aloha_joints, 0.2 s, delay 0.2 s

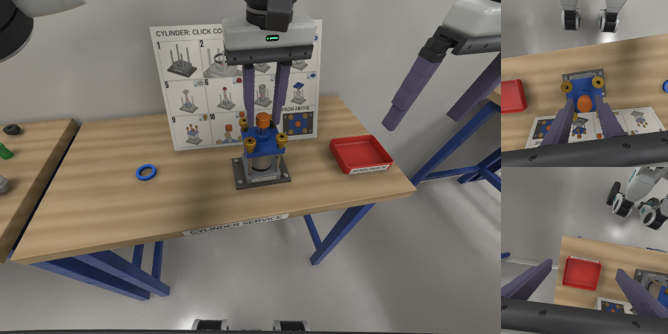R joints 123 54 -104 94 -70 102 -153, 455 -313 196, 0 0 -100, -21 98 0, 128. L joints 111 3 -94 68 -70 96 -104, 486 -22 169, 0 0 -100, -19 98 0, 42. Torso joints 279. Base. Head 0 50. Camera 147 1 423, 64 1 -77, 1 -100 0
[1.930, 0.058, -1.632, 1.182, -1.225, 1.670, -1.818, 0.32, 2.149, 0.950, -1.816, 1.633, -1.221, 1.781, -2.672, 1.00, 0.279, 0.000, 0.000, 0.000, 0.009, 0.878]

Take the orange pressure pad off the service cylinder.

[1.930, 0.058, -1.632, 1.182, -1.225, 1.670, -1.818, 0.01, 2.149, 0.949, -1.816, 1.633, -1.221, 1.781, -2.672, 1.00, 0.279, 0.000, 0.000, 0.000, 0.008, 0.878]
